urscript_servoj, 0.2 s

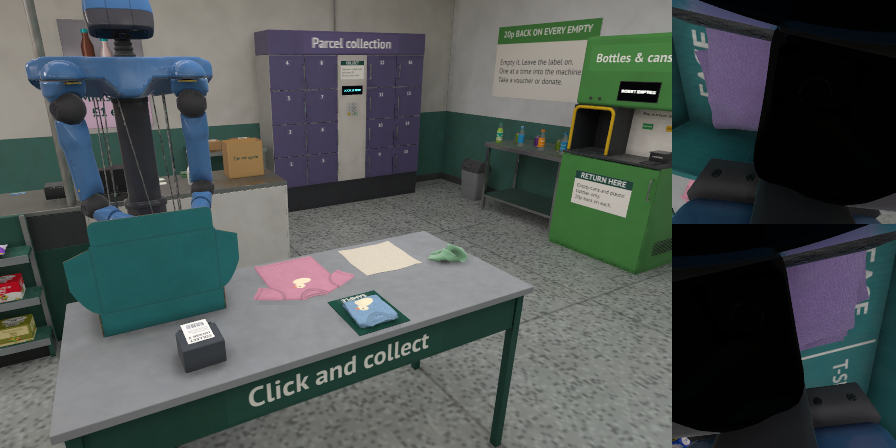R joints -40 0 84 -5 -77 -49, 379 14 28, 15 2 -99, 99 0 15, 3. L joints -18 -11 95 -2 -76 -72, 378 125 28, 14 -2 -99, -99 0 -14, 4. Torso joints 840. Base. Camera 1976 -103 830, -84 43 -34, 45 89 -1
servoj([-0.7055, 0.0014, 1.4581, -0.0855, -1.3368, -0.8478]) # right
rq_move(247) # right
servoj([-0.3171, -0.1899, 1.6515, -0.0295, -1.3196, -1.2504]) # left
rq_move(243) # left
set_torso([0.840])
set_base([0.000, 0.000, 0.0000])

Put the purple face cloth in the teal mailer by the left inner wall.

servoj([-0.7063, -0.0016, 1.4479, -0.0810, -1.3290, -0.8474]) # right
rq_move(251) # right
servoj([-0.3183, -0.1907, 1.6384, -0.0276, -1.3099, -1.2491]) # left
rq_move(239) # left
